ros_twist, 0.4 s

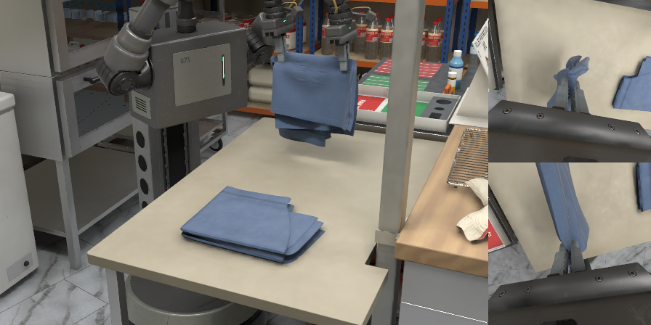R 339 150 1135, 16 7 -98, 37 -93 0, 7. L 524 225 1134, 13 6 -99, 37 -93 0, 7. Base. Camera 1805 -1103 1628, -73 55 -40, 61 79 -1

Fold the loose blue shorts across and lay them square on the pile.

right_twist: {linear: {x: 0.000, y: 0.000, z: 0.000}, angular: {x: 0.00, y: 0.00, z: 0.00}}
right_gripper: {position: 0.005}
left_twist: {linear: {x: 0.000, y: 0.000, z: 0.000}, angular: {x: 0.00, y: 0.00, z: 0.00}}
left_gripper: {position: 0.005}
cmd_vel: {linear: {x: 0.000, y: 0.000}, angular: {z: -0.088}}
